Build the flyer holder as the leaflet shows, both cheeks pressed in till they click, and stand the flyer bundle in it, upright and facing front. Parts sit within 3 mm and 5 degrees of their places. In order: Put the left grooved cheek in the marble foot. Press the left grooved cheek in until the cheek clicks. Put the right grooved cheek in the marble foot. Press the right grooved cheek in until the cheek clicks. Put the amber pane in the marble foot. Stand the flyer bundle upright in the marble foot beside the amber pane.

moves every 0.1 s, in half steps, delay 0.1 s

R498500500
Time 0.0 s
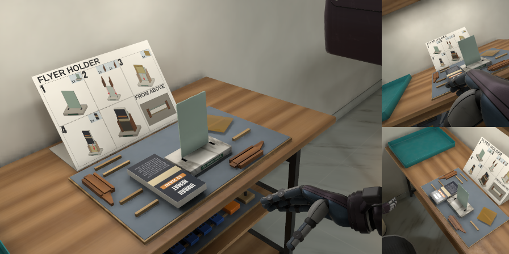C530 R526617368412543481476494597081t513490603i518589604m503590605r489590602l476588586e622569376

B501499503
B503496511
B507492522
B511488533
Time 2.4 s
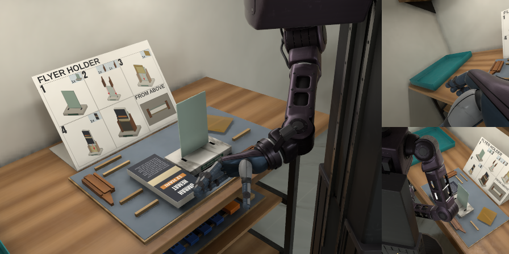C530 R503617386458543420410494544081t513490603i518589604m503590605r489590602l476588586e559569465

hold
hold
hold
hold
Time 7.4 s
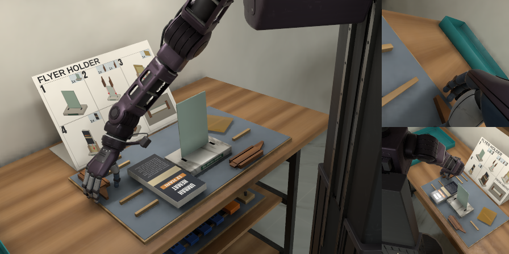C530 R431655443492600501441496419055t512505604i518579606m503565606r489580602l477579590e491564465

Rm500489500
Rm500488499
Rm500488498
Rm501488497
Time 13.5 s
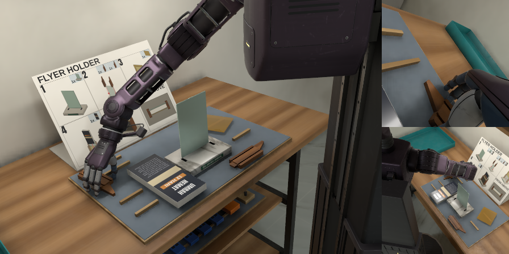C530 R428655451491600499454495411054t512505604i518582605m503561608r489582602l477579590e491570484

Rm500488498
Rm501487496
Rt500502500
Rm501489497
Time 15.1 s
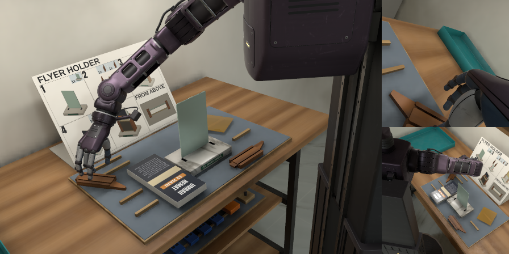C530 R425641454491600499454495411048t513506604i518582605m503551607r489582602l477581589e490561491

R466422523l500501500
R471436520
R484466512l500502499
R496488501l500501500
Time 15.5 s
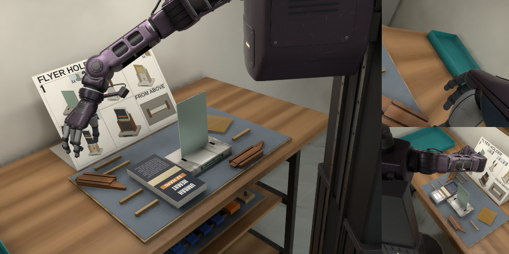C530 R419627458491600499454495411049t513505605i518582605m503551607r489582602l477580590e488554495

hold
Rl499501499
R505502497500498500500i500492500m500512500r500492500l500495502
R518516489500486502500m500521498l500496502
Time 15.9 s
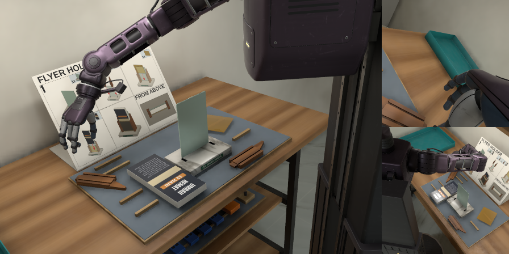C530 R418626459491600499454495411049t513505605i518582605m503551607r489582602l477581589e488553495

R536534479500472502500i500494500l500496502
R549548473502464502500m501512498
R550554476502462500500e502526486
R550556482500462500500m500502500l500499500e497528481
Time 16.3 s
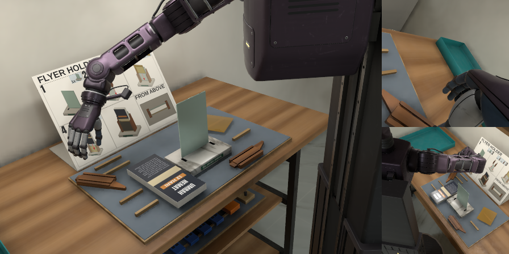C530 R424631456491600498468495405055t513505605i518574605m503572605r489574602l477576591e489557493

R543550487500464498500
R530532493500476498500
hold
Rl500499501
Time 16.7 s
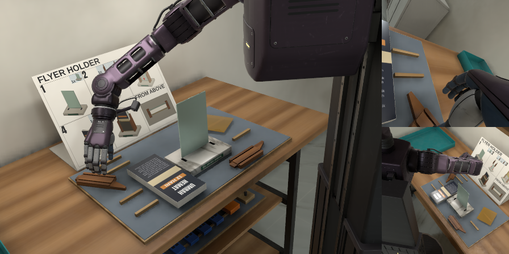C530 R432641453492600496491495401056t513505605i518574605m503574605r489574602l477575591e488562490

hold
Rl500500501
R500514498l500501500
R500538498
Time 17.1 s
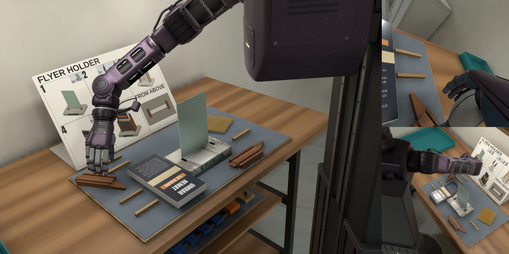C530 R432641453492600496491495400056t513505605i518574605m503574605r489574602l477575592e488562490

R500554498
R500554500
R500546500
R500534498502500500500
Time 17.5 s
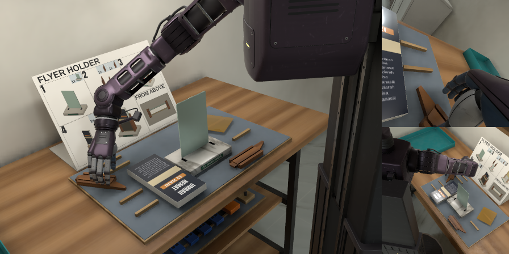C530 R432650453492600496491495400056t513505605i518574605m503574605r489574602l477576591e487568484

R500522498
R500510498
hold
hold
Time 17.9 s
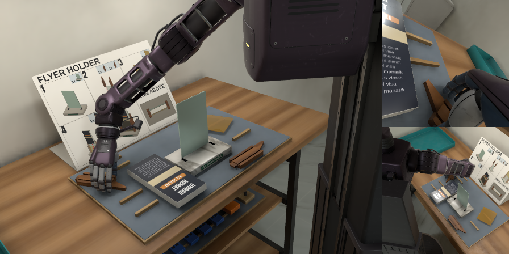C530 R432655453493600496491495400056t513505605i518574605m503574605r489574602l477576591e485571479

Ri500507500m500494500r500507500l500506498
Rm500489501r500508500l500507497
Ri500506500m499491502
Rm500491502
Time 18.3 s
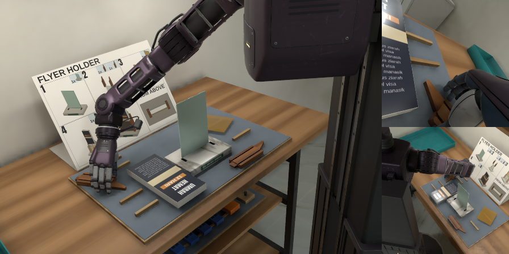C530 R432655453492600496491496400056t513505605i518580606m503566606r489581602l477580590e485571479

Rm500489500
Rm501488498
Rm500486497
R502500500m500486496
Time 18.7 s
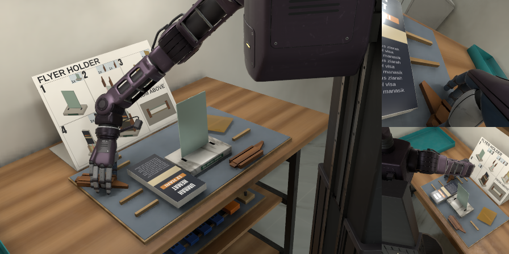C530 R432655453492600496492496400053t513504605i518582606m503557607r489582602l477581589e485571479

Rm500485494
Rm501484493
Rt500503500m502485493
Rm502486494
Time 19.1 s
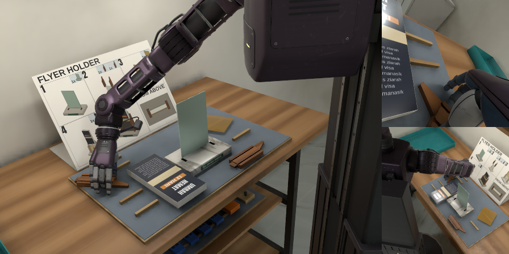C530 R432655452493600496492496400053t512502604i518582606m502554607r489582602l477582589e485571478

Rt501505500
Rt501503500m500492497
hold
R497484506
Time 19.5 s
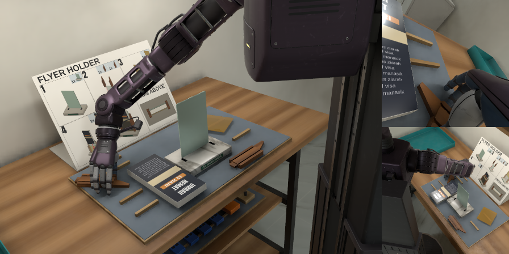C530 R432655453493600496492495400054t512502604i518582606m502554607r489582602l477582589e485571478

R491458507
R485436508t500503500
R481428507t500501500m501494498
R474426508e491456531
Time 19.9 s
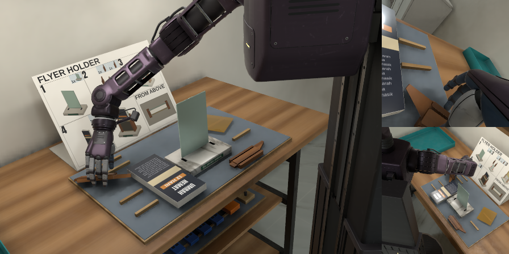C530 R430647454492600497492496400048t513504604i518582606m503548605r489582602l477582589e486567483

R469422505e486456524
R465422507e481458515
R458420508
R467436507
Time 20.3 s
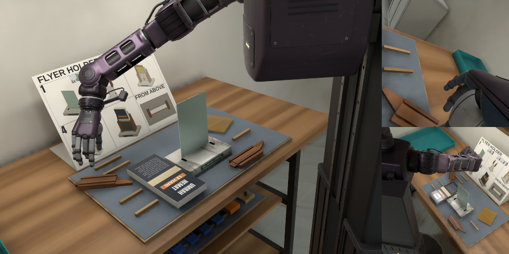C530 R423632456492600497491496400048t513504604i518582606m503547605r489582602l477582589e484559488

R481464503
hold
hold
hold
R533530495500486500500t500501501i500492500m500527501r500492500l500494502
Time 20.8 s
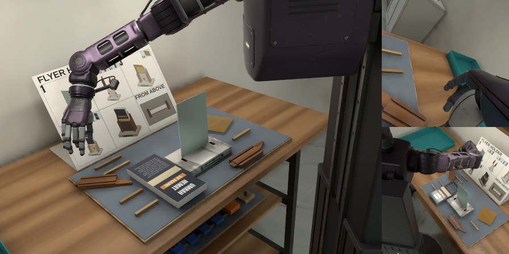C530 R420626457492600496491496400048t513504604i518582606m503547605r489582602l477582589e481555488

R564562494500472500500
R580582493500462500500t500501500
R570572495500462500500
R541546494500476500500
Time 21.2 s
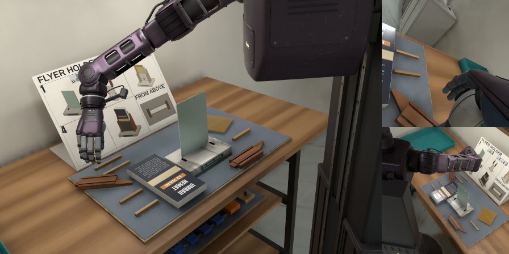C530 R429635456493600495507496400056t513505605i518574606m503572606r489574602l478573592e484560488

R517518497500490500500
hold
hold
R500524498500496500500
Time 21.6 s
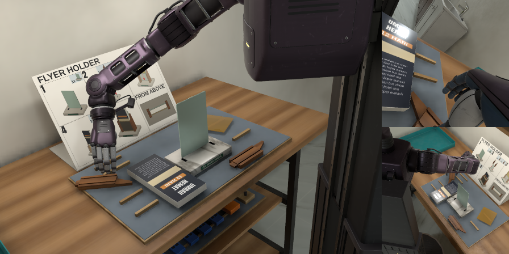C530 R434641455493600494518495402057t513505604i518574606m503574606r489574602l478573592e485563486

R498548498500490500500
R499558494500490500500
R499548496502494500500
R500538498502496500500
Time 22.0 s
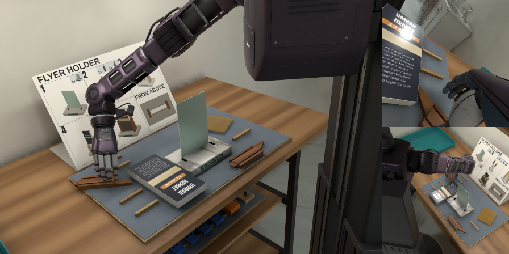C530 R434649455494600493522495403057t513505604i518574606m503574606r489574602l478573592e482568478

R502528498
hold
hold
R502500500
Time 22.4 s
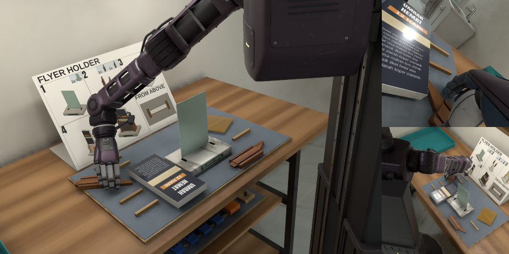C530 R434655455494600493524495403057t513505604i518574606m503574606r489574602l478573592e478571468

hold
hold
hold
Ri500507500m500487500r500508500l499509497
Rm499491502
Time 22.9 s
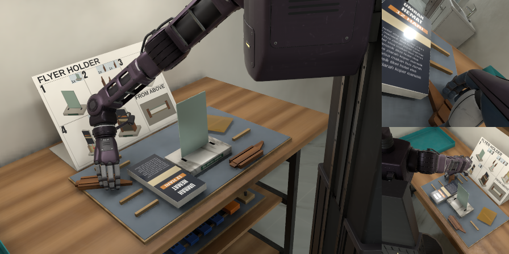C530 R434655455494600494524495403056t513505604i518574606m503574606r489574602l478573592e478571468

Ri500506499m499490501l499508497
Ri500502500m500489500
Ri500501500m501488499
Rm501488498
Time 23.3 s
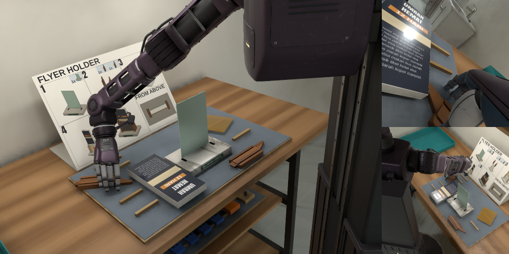C530 R434655455494600494524496403053t513505604i518582605m503559607r489582602l476582589e478571468

Rm501487497
Rt500501500
Rt500503501
Rt500505501
hold
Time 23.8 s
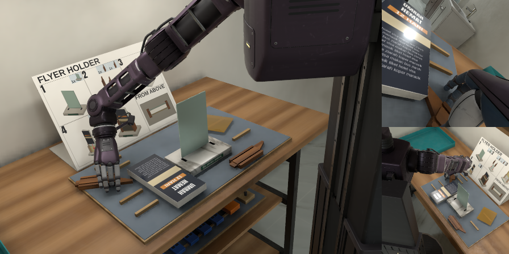C530 R434655455494600494524495403053t513502605i518582605m503554608r489582602l476583589e478571468

hold
Rt500503500
R498494502t500502500m500494498
R494472501
R488446500t500504500m500493498e512468563
R484430499e510458566
